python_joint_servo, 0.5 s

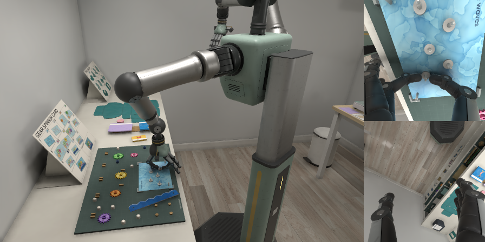R joints -33 147 29 79 -81 48 24, 557 -404 487, 0 0 -100, 0 100 0, 126, tips 0 -75 145, 23 74 147, 0 74 147, -23 74 147. L joints 68 78 -116 123 -49 -25 -14, 268 367 15, -4 -3 -100, 76 65 -5, 13, tips 0 18 129, 23 -91 138, 0 -12 131, -23 -91 138. Torso joints 831. Base. Camera -521 987 744, 65 -63 -42, -69 -72 1
right.servo_j([-0.573, 2.559, 0.505, 1.376, -1.406, 0.829, 0.418])
right.gripper.move(0.126)
right.move_thumb(0.000, -0.075, 0.145)
right.move_index(0.023, 0.074, 0.147)
right.move_middle(0.000, 0.074, 0.147)
right.move_ring(-0.023, 0.074, 0.147)
left.servo_j([1.181, 1.367, -2.030, 2.138, -0.862, -0.440, -0.253])
left.gripper.move(0.013)
left.move_thumb(0.000, 0.018, 0.129)
left.move_index(0.023, -0.091, 0.138)
left.move_middle(0.000, -0.012, 0.131)
left.move_ring(-0.023, -0.091, 0.138)
torso.move(0.831)
base.move(0.000, 0.000, 0.000)

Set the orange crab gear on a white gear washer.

right.servo_j([-0.574, 2.560, 0.505, 1.375, -1.406, 0.830, 0.418])
left.servo_j([1.225, 1.560, -1.961, 2.122, -0.925, -0.317, -0.184])
left.gripper.move(0.026)
left.move_thumb(0.000, 0.023, 0.129)
left.move_index(0.023, -0.102, 0.130)
left.move_middle(0.000, -0.021, 0.131)
left.move_ring(-0.023, -0.101, 0.130)
